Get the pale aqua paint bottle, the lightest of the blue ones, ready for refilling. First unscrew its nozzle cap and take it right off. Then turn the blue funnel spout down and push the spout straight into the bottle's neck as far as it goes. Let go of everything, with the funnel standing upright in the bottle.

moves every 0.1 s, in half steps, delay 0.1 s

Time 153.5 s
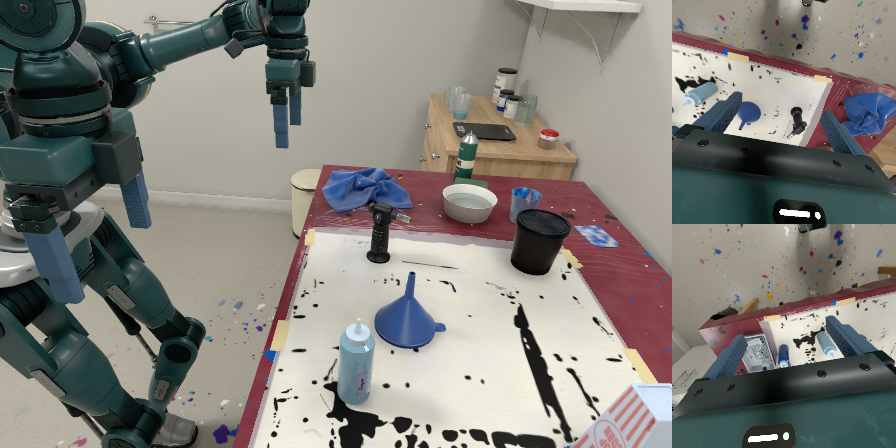C532 R448564336500600500509500600110e378520310 L481567435501600500509500600110e452530502

hold
R500502500502502499500
R504506499506506498500
R507512495513514495500
R513522493522524490500e480526486
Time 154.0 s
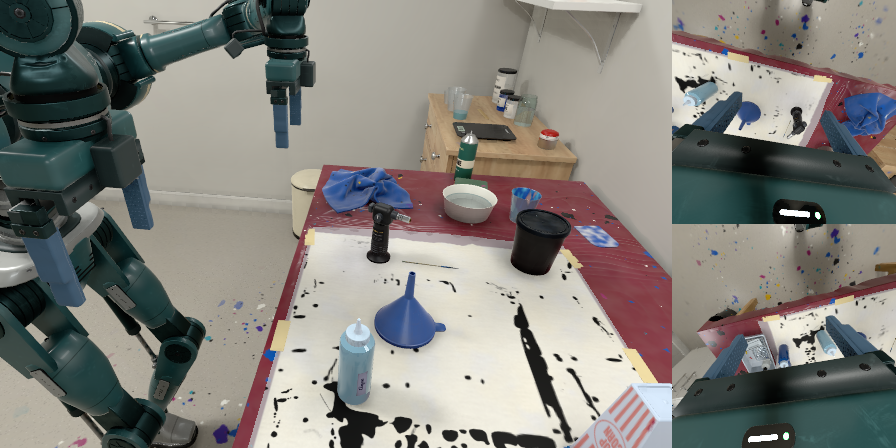C532 R449565336502600503512497599110e378521310 L481567435501600500509500600110e452530502

R518530491529532487500e472538482
R524536491540542486500e472550480
R531542493548550485500e467568478
R538544495554556485500e467576480
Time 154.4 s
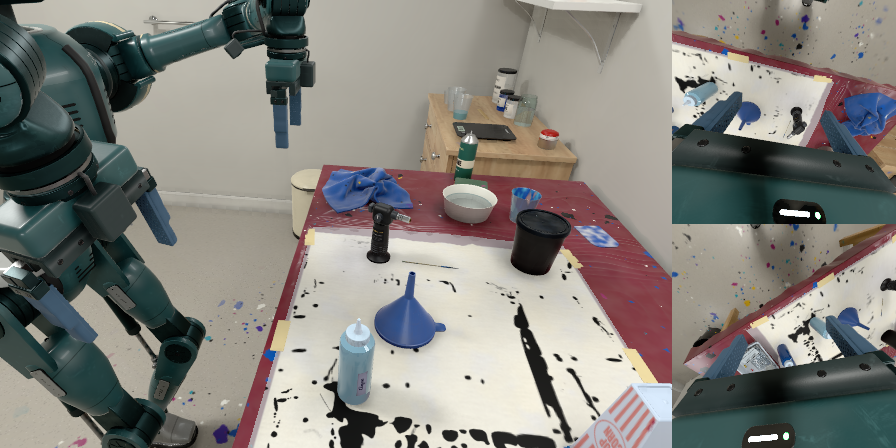C532 R453572335515595527537470588110e373529306 L481567435501600500509500600110e452530502

R547548496563562486500e471590483
R554552498569564490500e474600488
R559556500573564495500e482608496 Le500500500
R565558504576564498500e489616504
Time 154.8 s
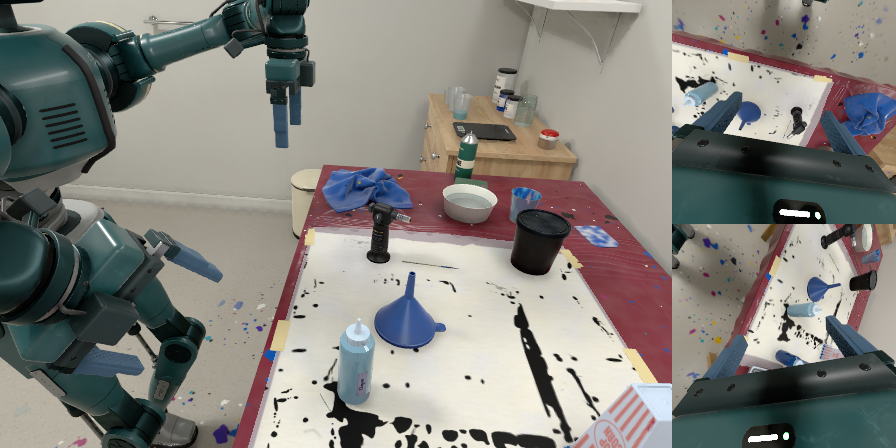C532 R464583334542572555564434539110e367548302 L481567435501600500509500600110e452530502

R568558512580562503500e496616512
R570562517581560507500
R570562524578554510500
R567562533577546513500
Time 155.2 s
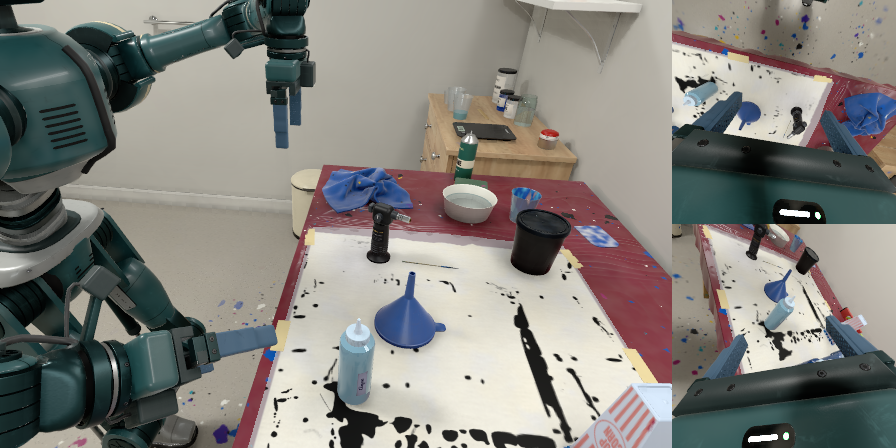C532 R479596337568538563568435466110e366572305 L481567435501600500509500600110e452530502

R562558542571540515500e524586538
R555554546563534516500e525566535
R548550551557528516500
R540542547546522515500
